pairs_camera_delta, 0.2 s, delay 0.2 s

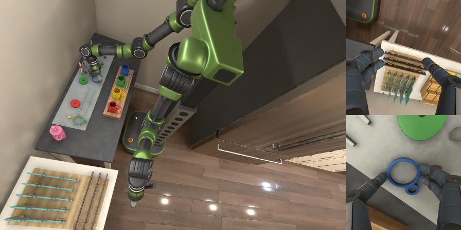R -585 -281 1254, -33 40 85, -66 -75 9, 57, tips 0 -38 145, 12 36 147, -12 36 147. L -190 352 769, -33 41 85, 8 91 -40, 70, tips 0 44 146, 12 -43 147, -12 -43 147. Base. Camera 2012, 33 -40 -85

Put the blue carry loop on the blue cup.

R: position x=+5 y=-5 z=-9 rotation rx=+0.0 ry=-1.0 rz=+0.5 grip=-17 thumb thumb_x=+0 thumb_y=+10 thumb_z=-2 index index_x=+0 index_y=-8 index_z=-1 middle middle_x=+0 middle_y=-8 middle_z=-1 | L: position x=+0 y=+0 z=+0 grip=+1 thumb thumb_x=+0 thumb_y=+0 thumb_z=+0 index index_x=+0 index_y=+0 index_z=+0 middle middle_x=+0 middle_y=+0 middle_z=+0 | base forward=+0 left=+0 turn_left=+0.0
